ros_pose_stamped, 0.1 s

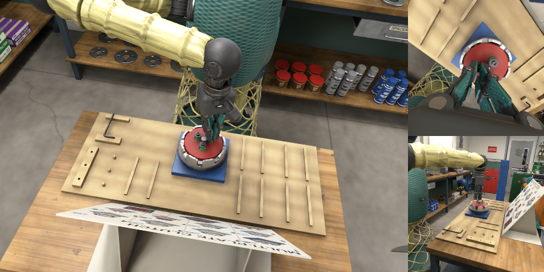R 642 49 126, 0 0 -100, 50 -87 0, 8. Camera 1171 104 752, -62 -8 -78, -23 97 8
pose: {position: {x: 0.6416, y: 0.0492, z: 0.1264}, orientation: {x: 0.966, y: 0.257, z: -0.002, w: 0.001}}
gripper: {position: 0.0080}

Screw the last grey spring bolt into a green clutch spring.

pose: {position: {x: 0.6408, y: 0.0497, z: 0.1262}, orientation: {x: 0.976, y: 0.219, z: -0.002, w: 0.000}}
gripper: {position: 0.0001}
